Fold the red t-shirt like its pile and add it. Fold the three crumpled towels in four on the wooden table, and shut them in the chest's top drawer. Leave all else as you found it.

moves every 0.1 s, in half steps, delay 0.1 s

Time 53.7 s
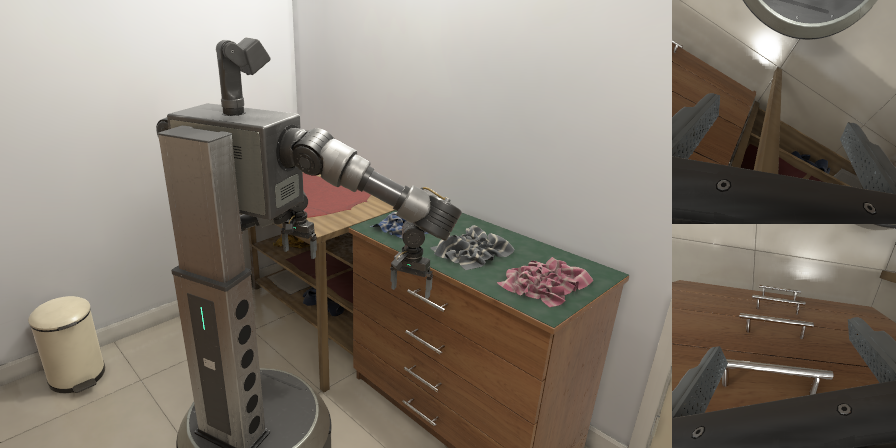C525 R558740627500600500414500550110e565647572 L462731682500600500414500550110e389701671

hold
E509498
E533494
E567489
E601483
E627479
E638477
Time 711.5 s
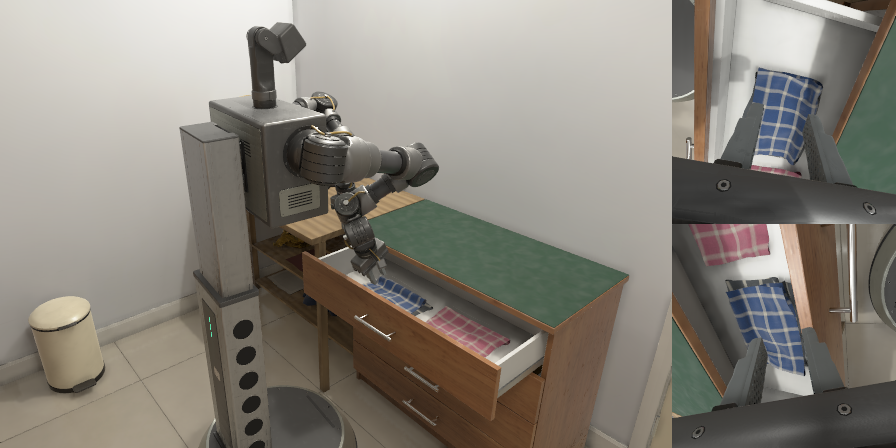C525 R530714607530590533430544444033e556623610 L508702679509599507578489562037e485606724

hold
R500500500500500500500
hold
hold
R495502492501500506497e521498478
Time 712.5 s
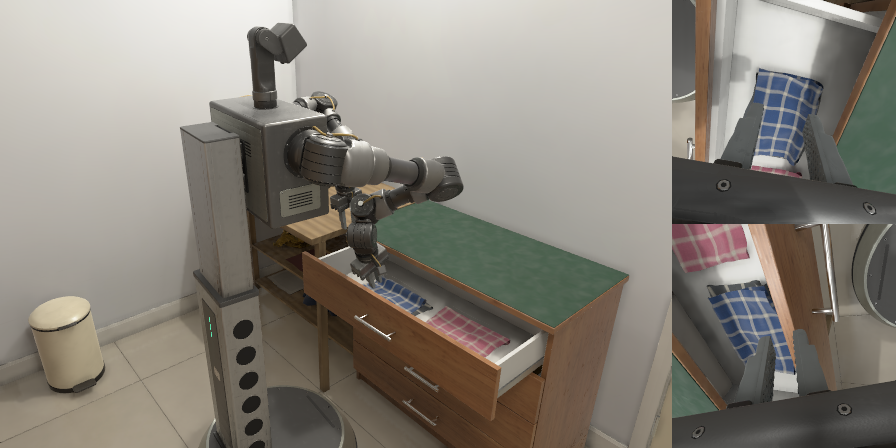C525 R527717603520592533424536445018e570627590 L508702679509599507578489562037e485606725

R485528486508500510500
R486534489509500508496
R489540491508500505500
R498542492508500505500
R501542498508498503500
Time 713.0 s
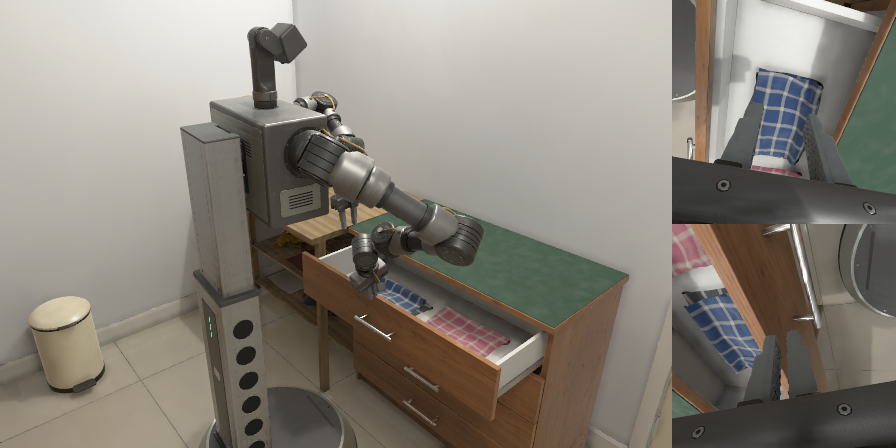C525 R524727599513592538421533448008e572647536 L508702679509599507578489562037e485606725

R503544502507500500500
R504544505
R505544503505502496492
R506544506
R506544506505500496500
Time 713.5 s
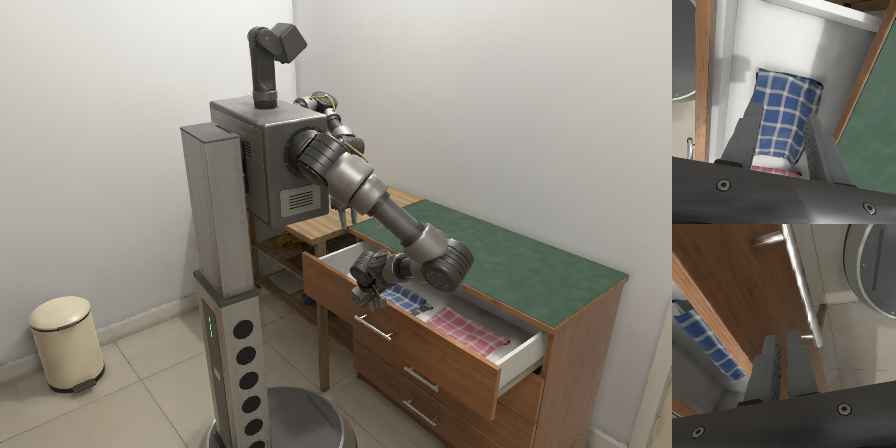C525 R525738600514590541421535450008e562656521 L508702679509599507578489562037e485606725

R506536509
R504526505501500498500e494510510
R502512504e501504510
R501504503e501502506
Re499502502
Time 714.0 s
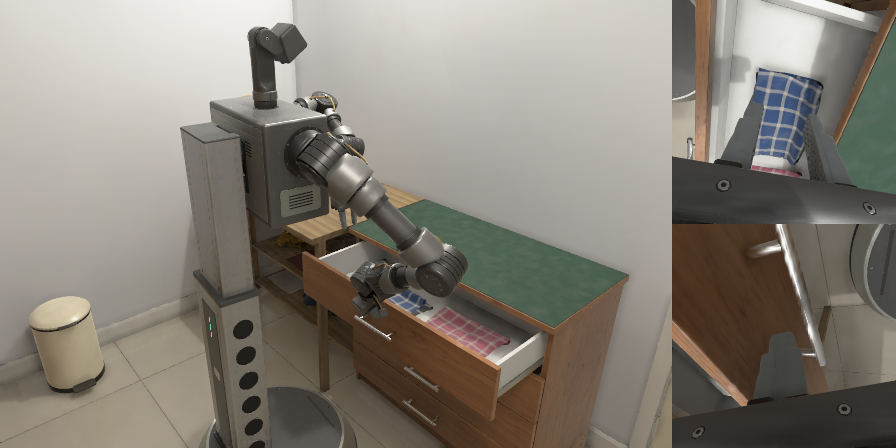C525 R527745601515589543422537450000e559660522 L508702679509599507578489562037e485606725

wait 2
R503500502
R507502507501502498500
R512500510
R511500509
R512500508
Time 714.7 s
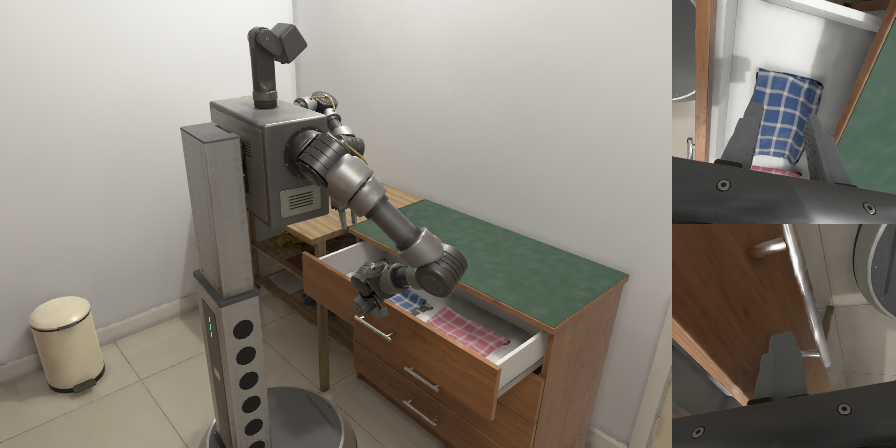C525 R528745602516589543422538451000e559660523 L508702679509599507578489562037e485606725

R510500506
R510500506
R509500508499500497500
R511500509500500496500
R517500514503502495500
